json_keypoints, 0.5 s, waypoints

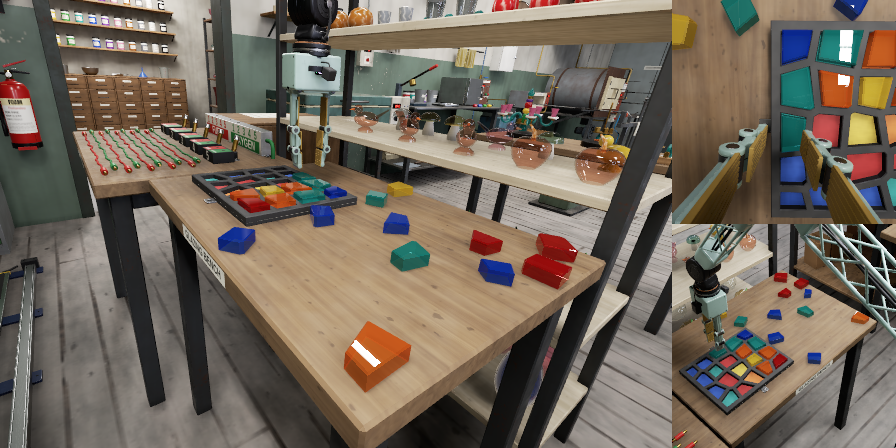R 885 124 879, 0 0 -100, -99 13 0, 51. Camera 384 -637 1073, 58 72 -38, 80 -60 6
{"arm": {"points": [885.0, 124.4, 998.7, 920.5, 119.4, 878.9, 850.5, 128.7, 878.6]}}

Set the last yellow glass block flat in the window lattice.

{"arm": {"points": [976.7, 38.0, 1000.8, 1001.1, 6.0, 880.8, 951.8, 69.6, 880.8]}}
